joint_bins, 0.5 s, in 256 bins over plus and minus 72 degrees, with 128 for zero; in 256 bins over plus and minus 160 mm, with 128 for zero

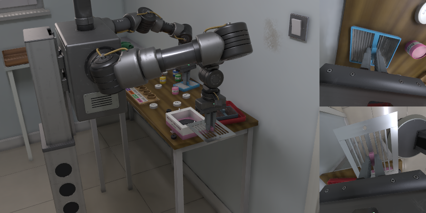R joints 105 23 -120 117 -62 2 86, 454 -174 884, 0 0 -100, -100 -9 0, 11. L joints 91 33 -127 51 -60 23 -140, 626 459 810, 0 0 -100, -96 -28 0, 10. Torso joints 712. Base. Camera -133 -1324 1592, 29 86 -43, 94 -34 -5

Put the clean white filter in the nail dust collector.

128 128 128 128 128 128 128 18 139 132 132 139 118 125 138 17 128 128 128 128
